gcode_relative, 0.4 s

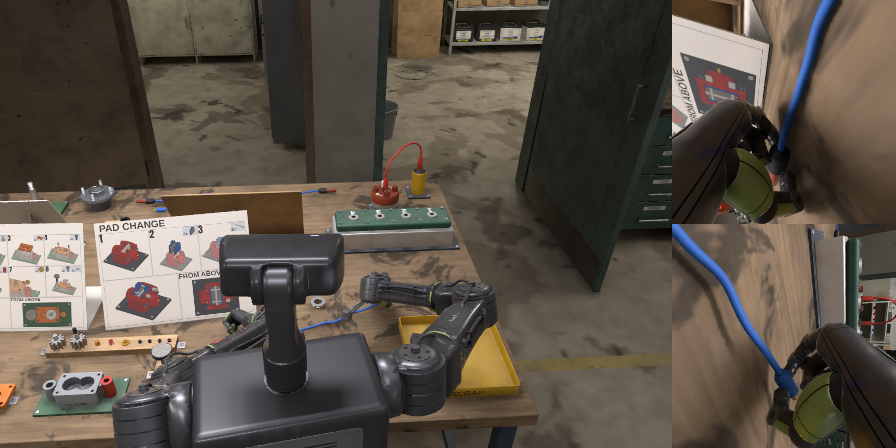R 607 -356 29, 10 -61 -79, 98 18 -1, 4, tips 18 34 106, 18 61 107, 6 45 63, -10 43 56, -22 42 50. L 567 107 2, -4 70 -71, -100 -5 0, 14, tips 17 -27 107, 17 -68 108, 6 -43 74, -10 -40 66, -21 -39 59. Base. Camera -554 38 1106, 82 -17 -55, -20 -98 0

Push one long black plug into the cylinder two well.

T1 G91 G1 X0.0 Y0.0 Z0.0 A0.0 B0.0 C0.0 S0.3
T2 G91 G1 X0.0 Y0.0 Z0.0 A0.0 B0.0 C0.0 S10.6
T2 M100 (thumb) 0.0 -1.4 0.1
T2 M100 (index) -0.1 -1.9 -1.0
